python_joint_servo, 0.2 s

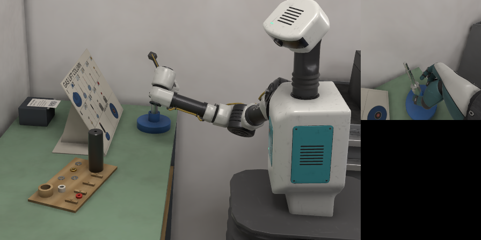R joints 22 51 87 -6 -97 136, 442 -691 950, 51 -50 -70, -70 -72 -1, 30, tips 14 16 124, 15 78 125, 6 45 69, -10 41 60, -22 40 54. Torso joints 271. Base. Camera 282 1217 1692, 3 -91 -41, -100 -6 5
arm.servo_j([0.389, 0.898, 1.523, -0.101, -1.693, 2.380])
arm.gripper.move(0.030)
arm.move_thumb(0.014, 0.016, 0.124)
arm.move_index(0.015, 0.078, 0.125)
arm.move_middle(0.006, 0.045, 0.069)
arm.move_ring(-0.010, 0.041, 0.060)
arm.move_little(-0.022, 0.040, 0.054)
torso.move(0.271)
base.move(0.000, 0.000, 0.000)

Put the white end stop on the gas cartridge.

arm.servo_j([0.321, 0.964, 1.685, -0.029, -1.797, 2.383])
arm.gripper.move(0.026)
arm.move_thumb(0.015, 0.021, 0.124)
arm.move_index(0.015, 0.075, 0.125)
arm.move_middle(0.006, 0.044, 0.074)
arm.move_ring(-0.010, 0.041, 0.065)
arm.move_little(-0.021, 0.039, 0.059)
